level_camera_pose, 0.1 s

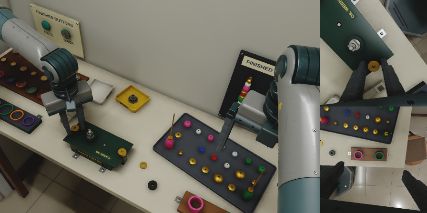R 230 529 312, 0 100 0, 83 0 -55, 128. L -215 761 552, 0 100 0, -85 0 -52, 32. Camera 822, 5 76 65, 100 -7 0
R557632328500600500583500445128 L446690388500600500415500448032

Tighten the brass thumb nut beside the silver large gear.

L446690388500600500462500408032
